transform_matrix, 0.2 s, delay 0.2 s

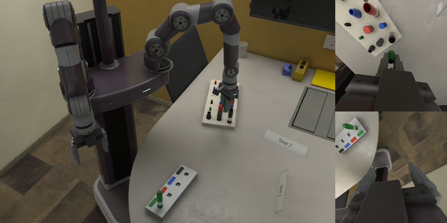R 342 -262 318, 0 0 -100, 0 -100 0, 94. L 260 446 151, -1 1 -100, 100 -7 -1, 18. Base. Camera 1148 -443 1184, -64 40 -65, 54 84 -1
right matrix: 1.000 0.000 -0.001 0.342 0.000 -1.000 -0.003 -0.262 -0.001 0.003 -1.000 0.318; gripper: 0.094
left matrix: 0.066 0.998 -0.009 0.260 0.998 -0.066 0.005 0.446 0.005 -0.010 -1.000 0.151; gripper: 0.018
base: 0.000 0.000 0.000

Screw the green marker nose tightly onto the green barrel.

right matrix: 1.000 0.000 -0.001 0.342 0.000 -1.000 -0.002 -0.262 -0.001 0.002 -1.000 0.318
left matrix: -0.072 0.997 0.005 0.343 0.997 0.072 0.001 0.377 0.001 0.005 -1.000 0.157; gripper: 0.000
